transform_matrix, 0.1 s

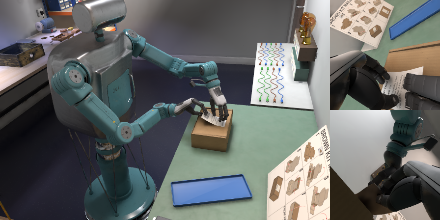R 523 94 875, 91 -8 -40, 41 13 90, 0, tips 16 41 124, 21 53 125, 4 51 125. L 585 94 868, 0 0 -100, -75 66 0, 36, tips 15 -21 124, 21 -72 126, 4 -72 125. Base. Camera 806 -968 1582, -35 77 -52, 93 37 -8
right matrix: 0.017 0.406 0.914 0.523 0.988 0.132 -0.077 0.094 -0.152 0.904 -0.400 0.875; gripper: 0.000; thumb: 0.016 0.041 0.124; index: 0.021 0.053 0.125; middle: 0.004 0.051 0.125
left matrix: -0.662 -0.749 -0.002 0.585 -0.749 0.662 -0.001 0.094 0.002 0.001 -1.000 0.868; gripper: 0.036; thumb: 0.015 -0.021 0.124; index: 0.021 -0.072 0.126; middle: 0.004 -0.072 0.125
base: 0.000 0.000 0.000

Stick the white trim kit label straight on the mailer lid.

right matrix: 0.016 0.408 0.913 0.519 0.988 0.134 -0.077 0.095 -0.153 0.903 -0.401 0.867; thumb: 0.016 0.051 0.120; index: 0.021 0.046 0.122; middle: 0.005 0.047 0.123
left matrix: -0.662 -0.750 0.000 0.585 -0.750 0.662 -0.003 0.092 0.002 -0.002 -1.000 0.856; gripper: 0.035; middle: 0.004 -0.072 0.126
